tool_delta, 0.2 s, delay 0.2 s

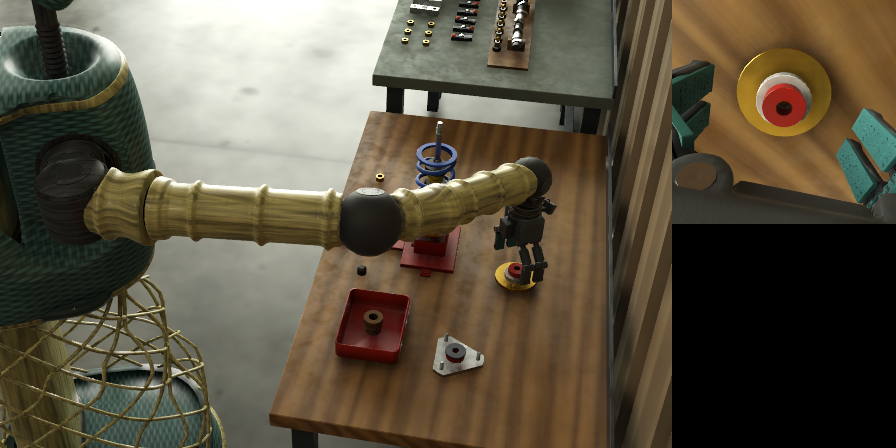R 389 1440 1649, 0 100 -1, 32 0 -95, 112. Base. Camera 1490, 0 63 78, 100 0 0

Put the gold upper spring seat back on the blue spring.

R500500531 B500500500
